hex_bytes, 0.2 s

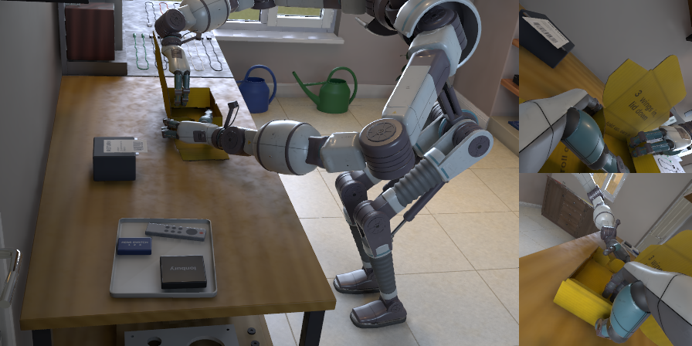R -189 825 1991, 3 99 -11, 24 -11 -96, 45, tips 22 28 152, 30 92 154, 6 94 154. L -142 820 1802, -21 17 96, 96 -16 24, 112, tips 32 8 154, 30 -125 154, 6 -124 155. Base. Camera 1633, 4 48 88, 100 -9 0

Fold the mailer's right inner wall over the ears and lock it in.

7FE7E981A7C37FA7F3A9880080080080080080080080080080080080080080080012C800800800800800800800800800800800800
